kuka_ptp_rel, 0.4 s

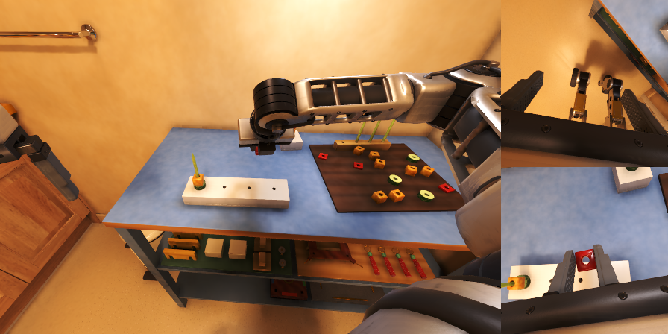R joints 95 56 -94 125 -126 89 90, 476 -244 973, 57 -22 -79, -36 -93 0, 27. L joints 109 45 -88 108 -72 100 -115, 397 169 1054, 0 0 -100, 0 -100 0, 110. Torso joints 377. Camera 116 -37 1258, 68 -34 -65, -44 -90 0

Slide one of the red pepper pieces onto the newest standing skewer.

R: PTP_REL {A1 2.86, A2 -20.86, A3 0.85, A4 -12.85, A5 4.91, A6 8.47, A7 10.67}
R: GRIP(26.0)
L: PTP_REL {A1 0.32, A2 -0.12, A3 0.17, A4 -0.30, A5 0.32, A6 0.35, A7 -0.07}
SET_torso({t1 -3.2})
